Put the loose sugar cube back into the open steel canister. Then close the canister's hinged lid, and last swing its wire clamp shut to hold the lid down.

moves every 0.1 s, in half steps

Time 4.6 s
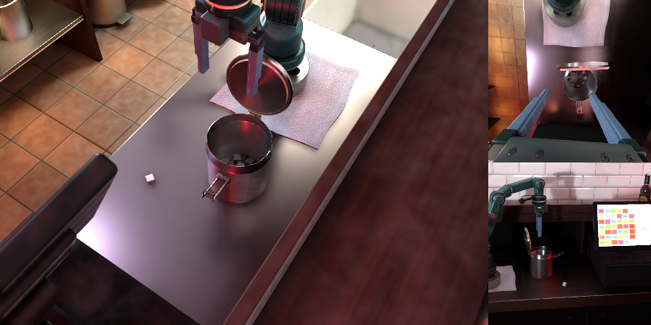C557 R495632375500600500583500445080

R500500500500500500460
R490512498500492500500
R476530492500478500500
R454554487500462500500
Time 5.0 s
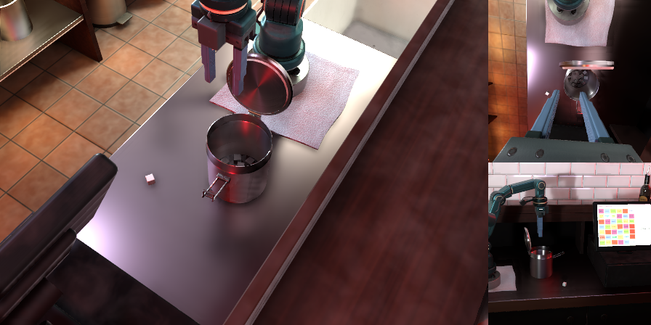C557 R493635375500600500587500450040

R436574481500446500500
R424588477500436500500
R418596475500432500500
R418598473500428502500
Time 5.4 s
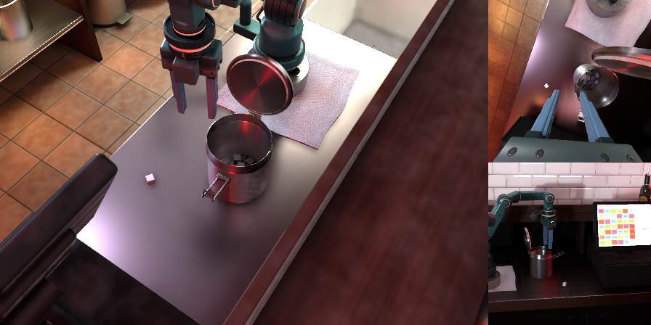C557 R481649371501600500598499482040

R418598475500428502500
R422594475498430502500
R426588477498434502500
R430590479498442502500
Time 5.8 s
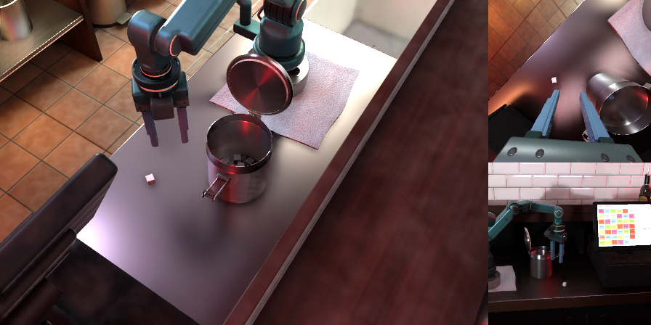C557 R469664367501600500598499521040

R432594479498452502500
R438588481500464502500
R450574485500474502500
R468550488500482502500
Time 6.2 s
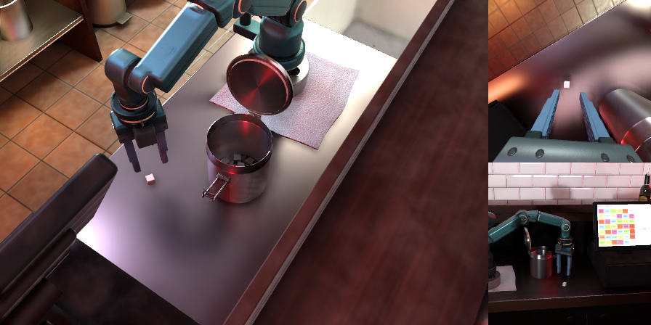C557 R459678365500600500592499540040

hold
R492510496
hold
hold
hold
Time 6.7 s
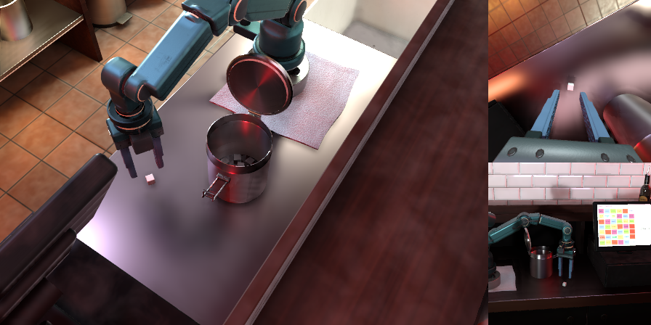C557 R458680364500600500590500543040

hold
R500524502500502500500
R500548504
R500562506500504500500
R500560504
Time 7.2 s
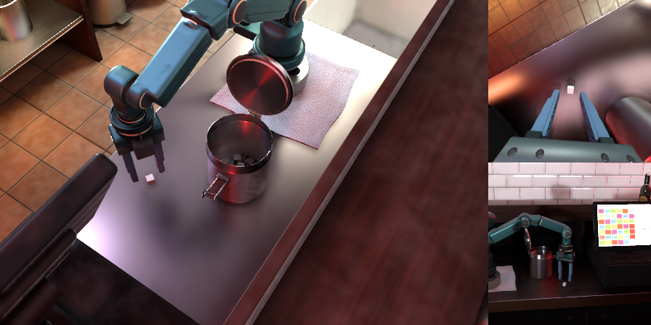C557 R458684365500600500591500542040

R500542504
R500522502500502500500
hold
R500502500500502500470
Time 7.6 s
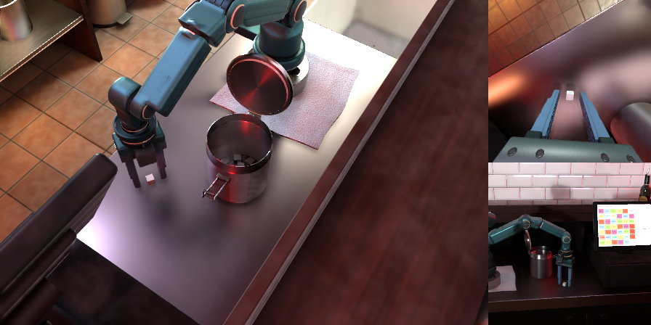C557 R458691365500600500591500541040

hold
R500502500
hold
hold
R500502500500500500495
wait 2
R502474500
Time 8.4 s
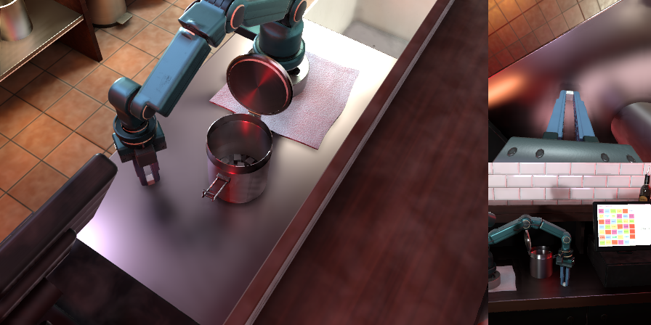C557 R458691365500600500592500540013

R504444500500498500500
R514406498500490500500
R526384500500482500500
R536370499500476498500
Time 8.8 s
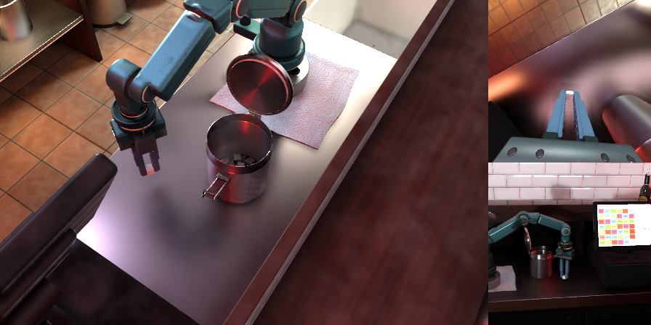C557 R459679365500600500590500544013

R544366501500472498500
R558374501500470498500
R574386501500468500500
R598414501500468500500
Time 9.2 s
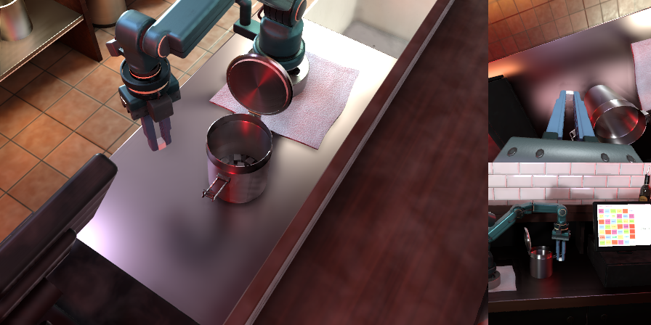C557 R468658365500600500582501558013

R618444500502470498500
R632472500502474498500
R634492500500476498500
R616502500500480498500
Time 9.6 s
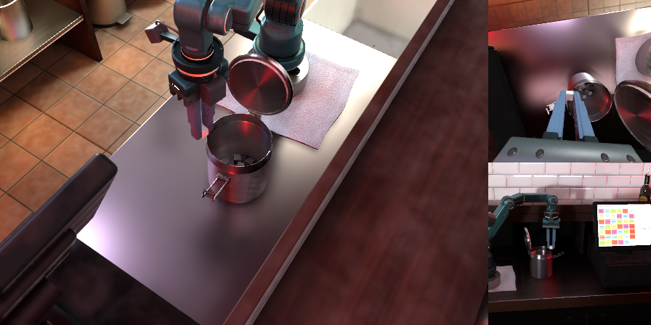C557 R488651364499600500571501570013

R590504501500484498500
R556504501
hold
hold
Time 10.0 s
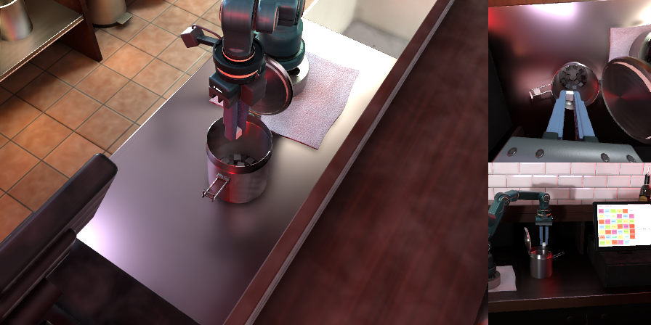C557 R499651365500600500566500575013

hold
hold
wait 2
R500524500
R500550500
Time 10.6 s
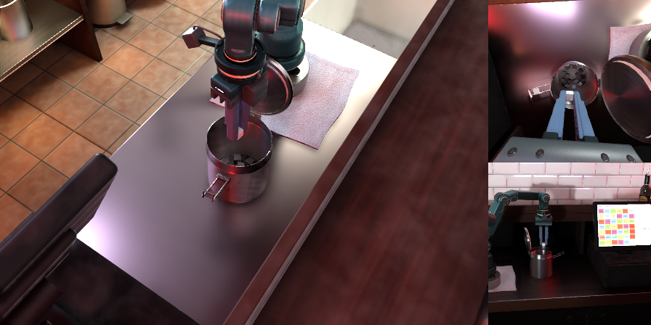C557 R499652365500600500566500575013

R500582500
R500604500
R500612500
R500610502
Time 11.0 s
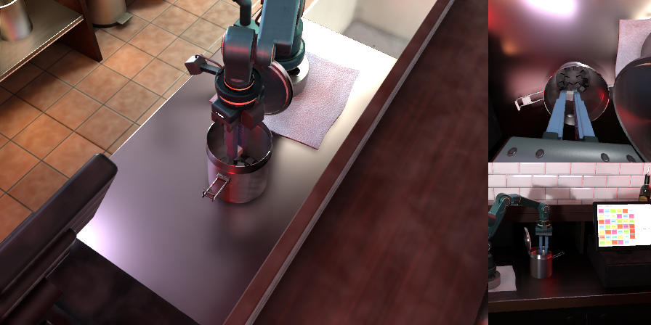C557 R499665364500600500566500575013

R500594502
R500576502
R500560500
R500550500500500500515
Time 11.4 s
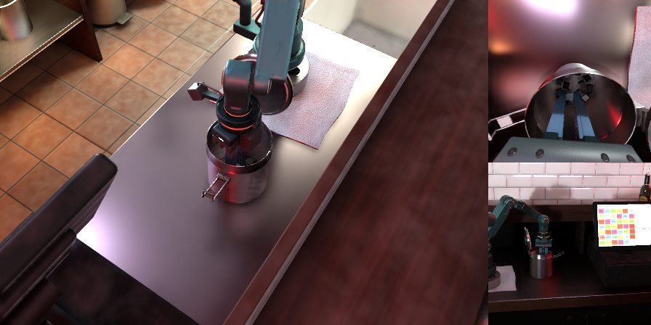C557 R499680365500600500566500575013

R500534500
hold
hold
hold
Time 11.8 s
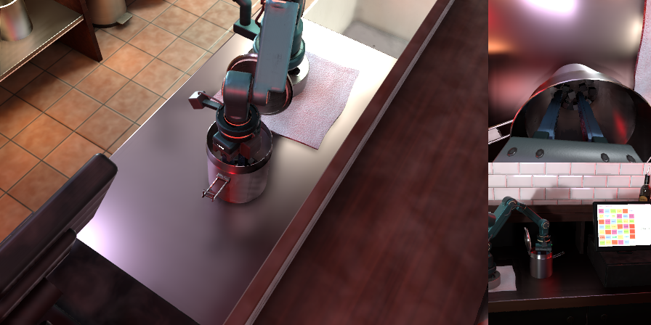C557 R499685365500600500566500575028

hold
hold
R500474500500500500508
R500448500
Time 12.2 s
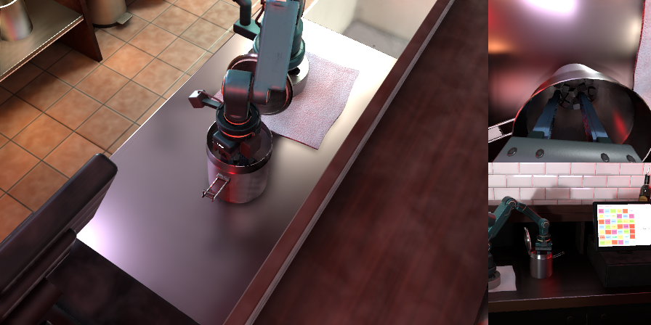C557 R499683365500600500566500575036

R500414500
R500392500
R500376500
R498370502498498498500
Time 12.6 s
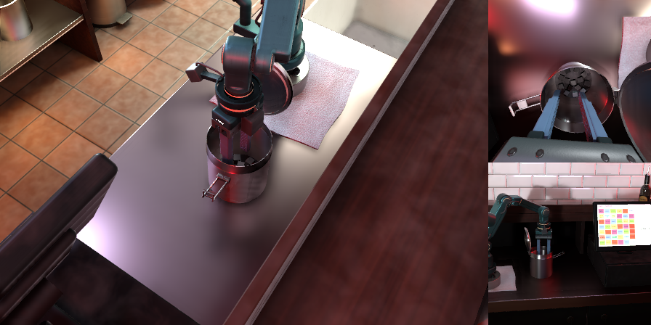C557 R499666364500600500566500575036

R488376514494494490500
R476388528488490480500
R459408545480484466500
R445424559471478454500
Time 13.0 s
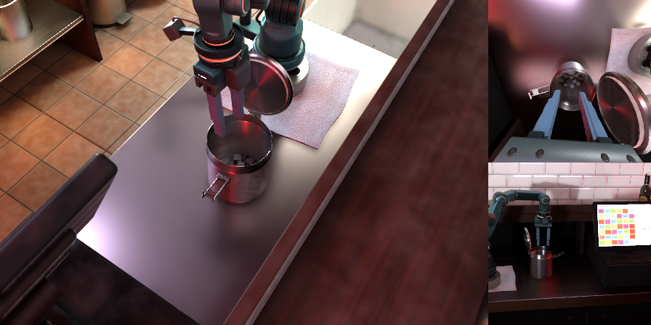C557 R496650368509599494563499578036

R441434565465474447500
R449440569463472447500
R477450578467474454500
R505462586473480464500
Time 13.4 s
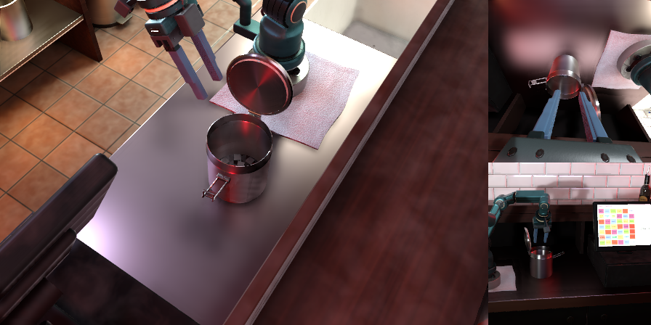C557 R488639381542588478549498587036

R527474578482486474500
R533486562488490482500
R527494538
hold
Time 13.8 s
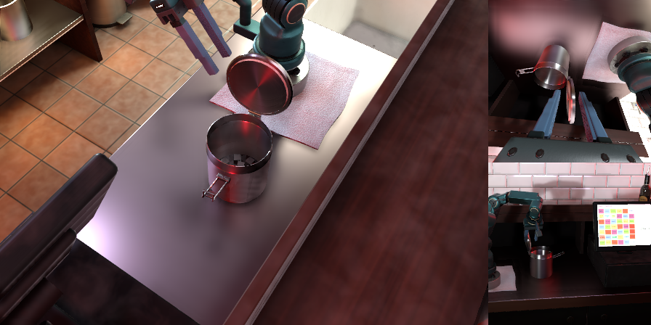C557 R493637390551582474544501590036

hold
hold
hold
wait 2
R508514498
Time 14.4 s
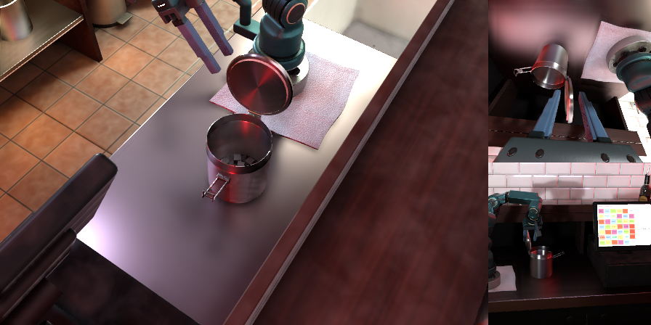C557 R493637391551582475544500590036

R518526494
R524538490
R526540488502502500500
R518532486506508498500
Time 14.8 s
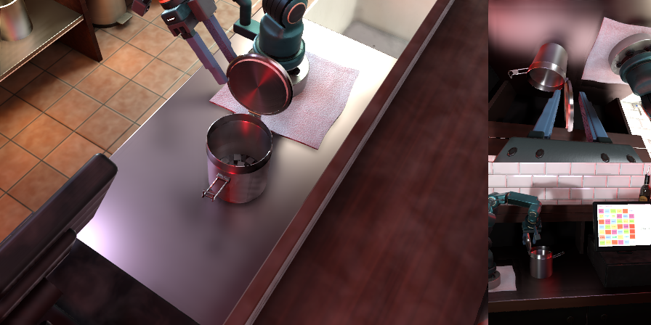C557 R497643389551582475545500589036

R510520482514518496500
R498510476522532492500
R492506468530542488500
R487508462536550485500
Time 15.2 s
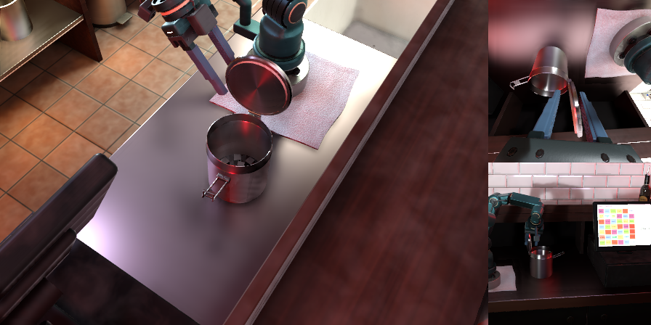C557 R497645385551582476559486580036

R485512458540554485500
R485516458542558485500
R485520458542558483500
R487522462542558483500
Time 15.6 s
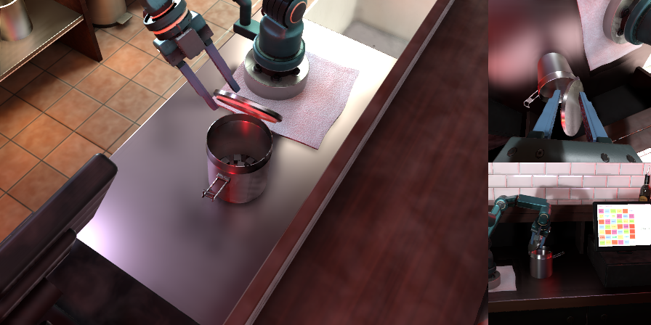C557 R494647378552583479578464552037

R487524464540556483500
R490526470538554485500
R490526474536550487500
R492526478534546488500
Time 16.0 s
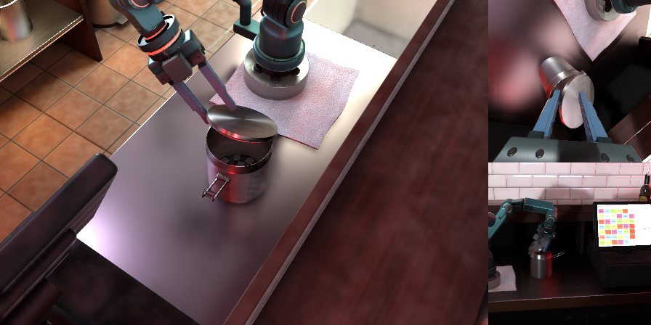C557 R492651374553583482585450518037

R492524482532544488500
R492522486528538490500
R492518488524534492500
R492512492518526494500
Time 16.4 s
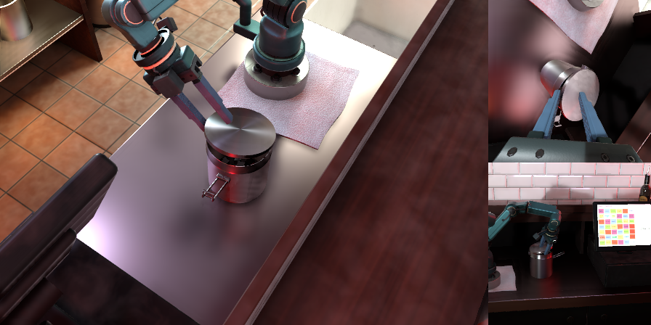C557 R491655371554582484582444492037

R492510494514522494500
R494506498510516496500
R496506498508512498500
R498502500506508498500
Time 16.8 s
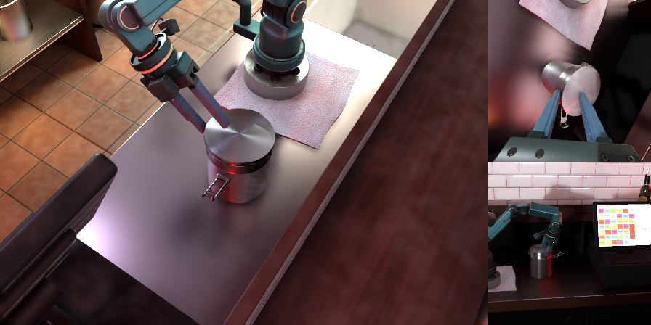C557 R490656371555582483580443481037

R498502500
R498500500504504498500
hold
hold
